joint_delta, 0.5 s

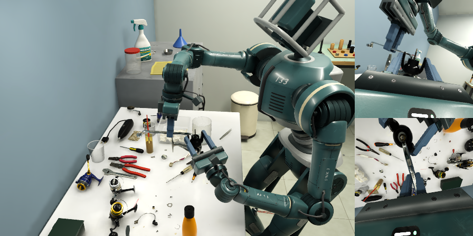R joints 101 5 -87 72 -86 93 -93, 507 41 1024, 10 4 -99, 33 94 7, 11. L joints 5 18 -9 108 -53 56 -76, 426 71 1008, 22 -88 43, -97 -20 9, 56. Torso joints 353. Base. Camera 691 967 1609, -19 -85 -49, -97 23 -2

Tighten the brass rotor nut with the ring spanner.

R501488507469513512464489 L500499500500500500500491 B500500500
